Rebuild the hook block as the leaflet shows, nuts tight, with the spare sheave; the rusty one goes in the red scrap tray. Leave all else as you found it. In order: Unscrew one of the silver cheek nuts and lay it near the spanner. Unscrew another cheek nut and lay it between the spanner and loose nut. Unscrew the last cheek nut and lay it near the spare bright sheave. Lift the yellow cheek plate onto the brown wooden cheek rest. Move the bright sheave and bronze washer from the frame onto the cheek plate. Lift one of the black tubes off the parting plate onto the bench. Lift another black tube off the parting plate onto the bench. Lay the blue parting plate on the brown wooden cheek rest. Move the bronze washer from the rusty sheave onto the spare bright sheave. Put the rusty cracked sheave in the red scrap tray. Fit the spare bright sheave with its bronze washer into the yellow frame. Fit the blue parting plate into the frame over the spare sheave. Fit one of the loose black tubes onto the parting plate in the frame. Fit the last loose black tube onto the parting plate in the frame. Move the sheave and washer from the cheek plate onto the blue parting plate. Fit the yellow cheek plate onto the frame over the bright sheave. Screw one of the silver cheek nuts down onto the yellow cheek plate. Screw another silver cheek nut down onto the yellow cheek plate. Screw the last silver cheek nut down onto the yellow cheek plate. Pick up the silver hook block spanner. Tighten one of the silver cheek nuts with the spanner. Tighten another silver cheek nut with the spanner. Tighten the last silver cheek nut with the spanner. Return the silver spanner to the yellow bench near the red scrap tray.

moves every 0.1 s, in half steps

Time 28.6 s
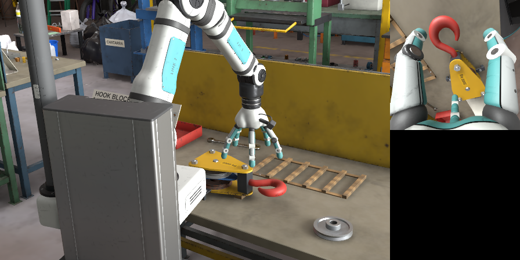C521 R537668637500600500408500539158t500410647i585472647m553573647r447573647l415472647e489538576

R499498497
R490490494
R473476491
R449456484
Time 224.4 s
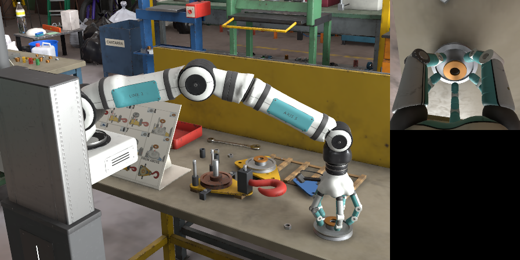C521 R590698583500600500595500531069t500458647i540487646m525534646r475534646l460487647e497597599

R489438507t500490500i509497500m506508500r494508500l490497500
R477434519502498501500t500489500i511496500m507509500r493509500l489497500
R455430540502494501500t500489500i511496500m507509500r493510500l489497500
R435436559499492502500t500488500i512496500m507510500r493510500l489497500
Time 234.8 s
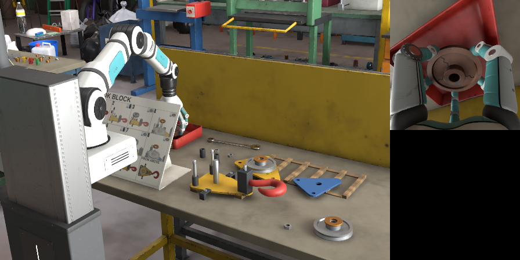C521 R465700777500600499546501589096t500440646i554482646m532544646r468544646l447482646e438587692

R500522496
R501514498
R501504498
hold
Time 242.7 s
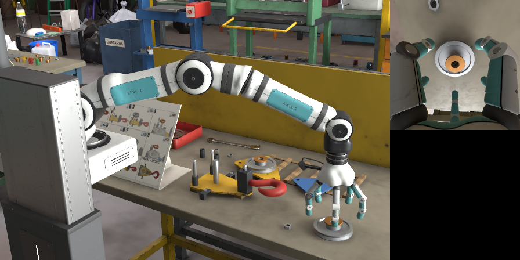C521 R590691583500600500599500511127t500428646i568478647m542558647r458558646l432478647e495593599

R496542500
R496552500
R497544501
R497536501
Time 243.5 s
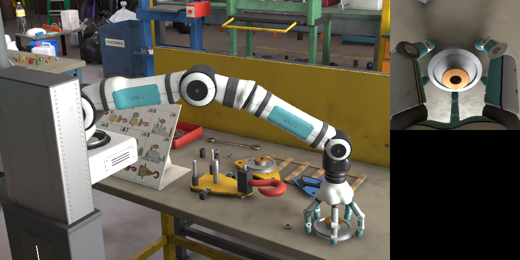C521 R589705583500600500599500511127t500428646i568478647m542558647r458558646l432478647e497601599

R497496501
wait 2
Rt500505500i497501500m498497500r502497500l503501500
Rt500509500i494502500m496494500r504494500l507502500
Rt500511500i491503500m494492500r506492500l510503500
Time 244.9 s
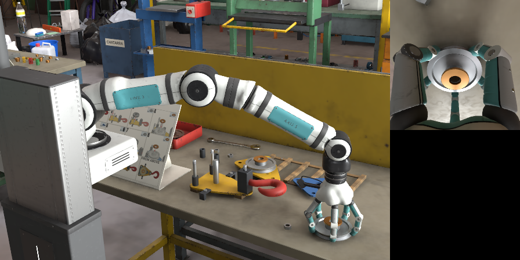C521 R589706583500600500599500511097t500442646i552482646m533544646r467546646l446481646e498601599

Rm478470489r522469490
Ri465512489
Ri466512490m479472491r521470491l536513491
Rt500521497i467512491r520471491l535513491
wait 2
Rt500520497i468512491m479473491r519472492l534513491
hold
R498488499
hold
R498488499
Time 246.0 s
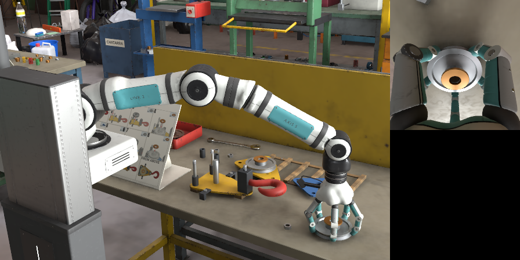C521 R590705583500600500599500511097t500442646i552482646m533544646r467545646l446481646e497601599

hold
hold
R497470501
R493446503
R477424519500498500500
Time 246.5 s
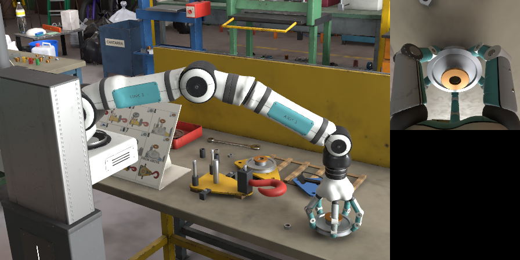C521 R590701583500600500599500511097t500442646i552482646m533544646r467545646l446481646e497597599

R457412537500494500500
R437412558500488500500
R420420571500486500500
R409434581499484502500
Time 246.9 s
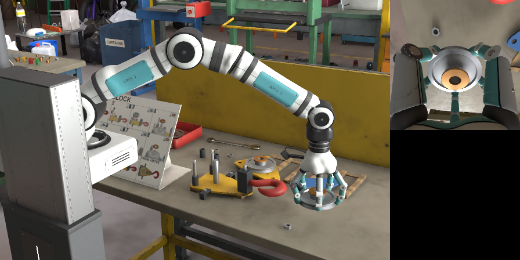C521 R577685594501600500598499518097t500442646i552482646m532544646r467545646l446481646e487573605

R406438583499484502500
R404446587501482503500
R403452589502482501500
R402458590502482501500
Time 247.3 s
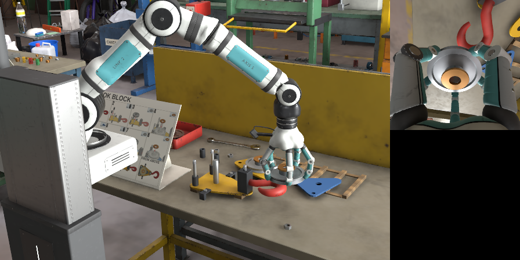C521 R560675611501600500596500529097t500442646i552482646m532544646r467545646l446481646e472554614

R399460591501482503500m480473491r518471492
R399466591499482502500
R399472591500482500500
R399478591502482501500
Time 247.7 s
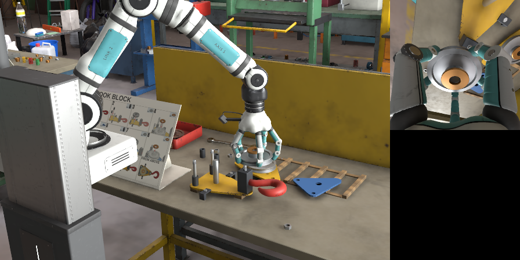C521 R536668633501600499590499543097t500442646i552482646m532544646r467545646l446481646e456542621

R398484593501482503500
R399496591501482503500
R406510586502482501500
R427526568502486501500
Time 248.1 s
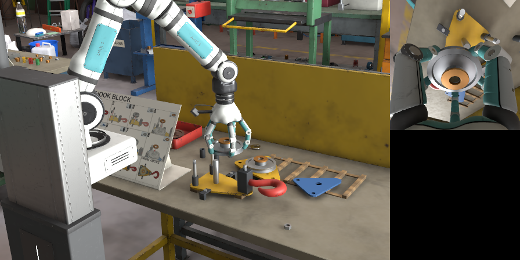C521 R515668652501600500584500555097t500442646i552482646m532544646r467545646l446481646e444537626

R450540545501490503500
R475538522
R492526505
R498510499
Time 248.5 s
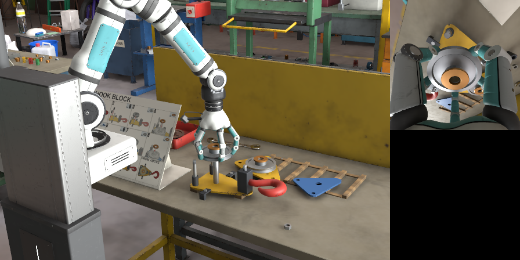C521 R508677659500600499581500558097t500442646i552482646m532544646r467545646l446481646e446538630

hold
hold
hold
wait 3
R501496498
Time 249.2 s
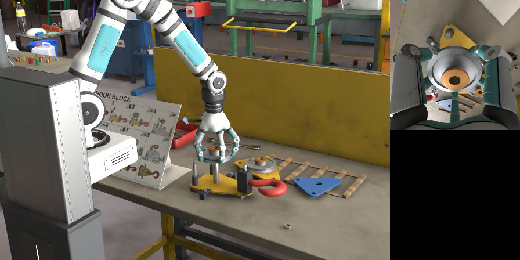C521 R508677659500600500581500558097t500442646i552482646m532544646r467545646l446481646e447539630

R501500498
hold
Ri468511491l533514491
hold
hold
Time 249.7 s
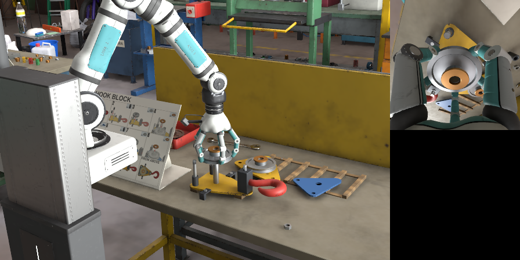C521 R508678659500600500581500558097t500442646i552482646m532544646r467545646l446481646e448539630

hold
R498498499501500498500
R498502499
R497502498
R499502497
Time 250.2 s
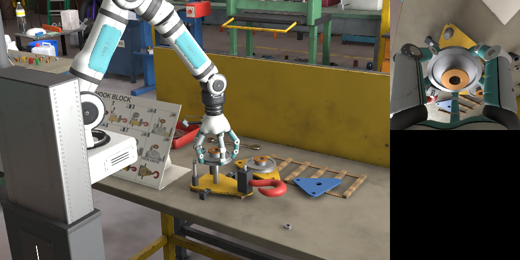C521 R508680659500600500581500558097t500442646i552482646m532544646r467545646l446481646e448539631

R499502497
R498502499
R498502499
R498500499
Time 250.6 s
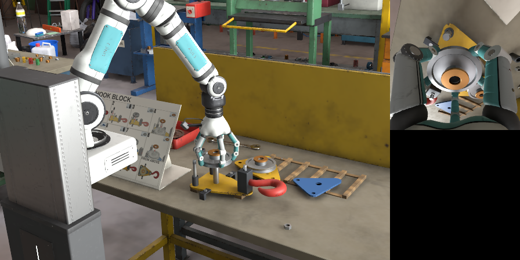C521 R508682659500600500581500558097t500442646i552482646m533544646r467545646l446481646e450540631

hold
hold
R498508499
R498524499
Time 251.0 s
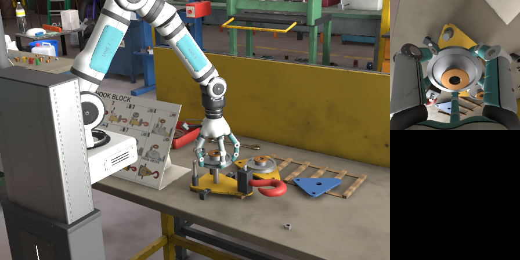C521 R508683659500600500581500558097t500442646i552482646m533544646r467545646l446481646e451541632

R499534497
R499534497
R498534499
R498534499
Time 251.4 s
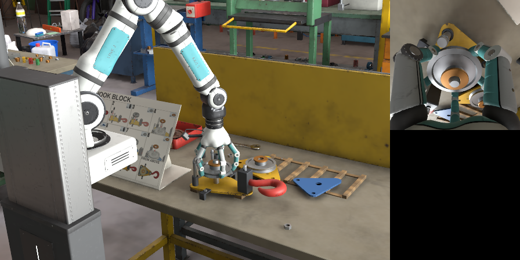C521 R508692659500600500581500558096t500442646i552482646m533544646r467545646l446481646e457545634

R499532497
R499530497
R498524499
R498516499
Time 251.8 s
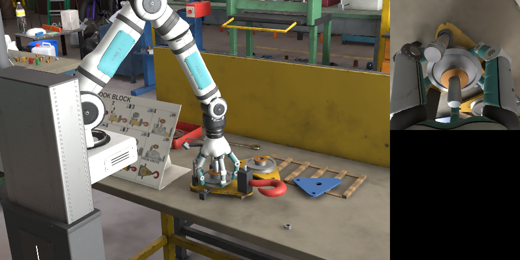C521 R508700659500600500581500558096t500442646i552482646m533544646r467545646l446481646e462549637

R499504497
Rr517470491
hold
hold
R498498499t500510499i483506497m489486497r509484497l517508497
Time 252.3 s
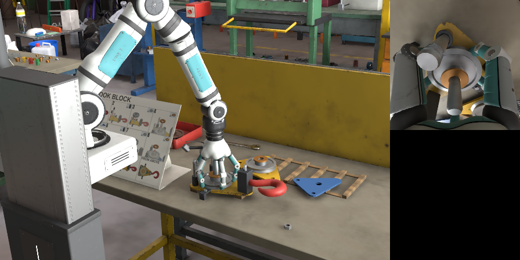C521 R508701659500600500581500558097t500442646i552482646m533544646r467545646l446481646e463550637

Rt500501500i499500500m500500501r500500501l500500501
Rt500499500i501500500m501500500
Rm501500500r501500500l500500501
Rt500499500r500500499l501500500
Ri500500501m500500499l500500499
Rt500496500i504499500m502503500r497503500l497499499
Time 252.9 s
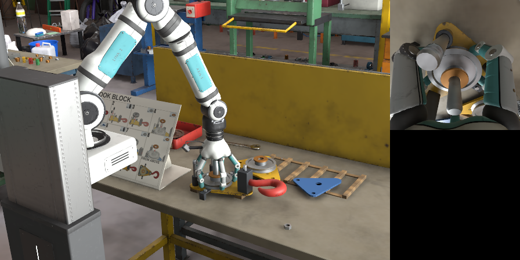C521 R508701659500600500581500558103t500439646i555481646m535546646r466548646l443480646e463550637

Rt500491500i510497500m506509500r494507500l492498499
Ri514497500m507512500r492510500l489498500
Rt500496500i509498500m504507500r496506500l493499500
Ri503500500r499502500l498500500
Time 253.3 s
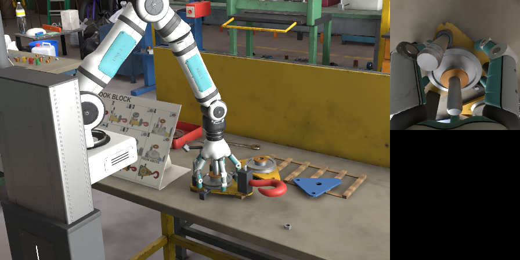C521 R508701659500600500581500558122t500431646i566479647m541556646r459556646l434478646e463550637

Rl501500500
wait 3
R499480497t500498500i501500500m501501500r499501500l499500500
R499460497t500495500i504499500m503504500r497504500l495499500
R498446499t500492500i508497500m505507500r495506500l492498500
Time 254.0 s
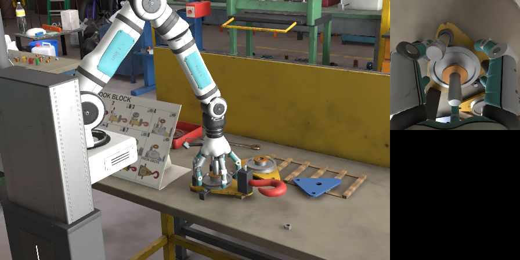C521 R508697658500600500581500558125t500430646i567479647m541557646r459557646l433478646e460548636

R498444499t500490500i510497500m506508500r494508500l490497500
R500442500t500492500i508497500m504506500
R500444500r497504500
R498444499
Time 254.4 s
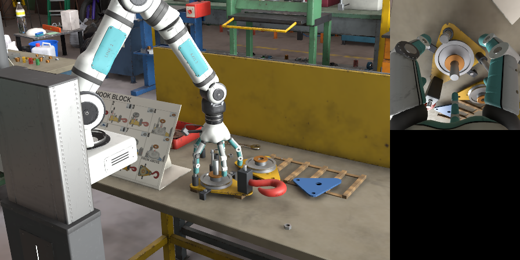C521 R509685659501600500581499558144t500419646i577475647m547565646r453565646l424475646e452542632

R499444497
R502444497
R511448497
R538458495500504500500
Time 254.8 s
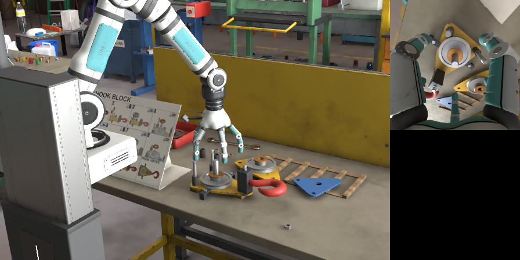C521 R509674658501600500581499558146t500419646i577475647m547565646r452566646l424475646e445538629

R568470492500508500500
R598484489499512502500
R616494486500512500500
R626504484500514500500
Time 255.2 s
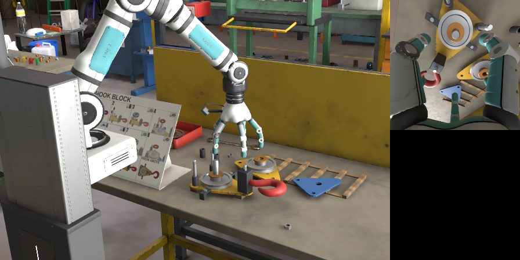C521 R529670656500600500585500552146t500419646i577475647m547565646r452566646l424475646e455543629

R627512483500514500500
R626518484499514497500
R624522483499514497500
R621528484501512498500
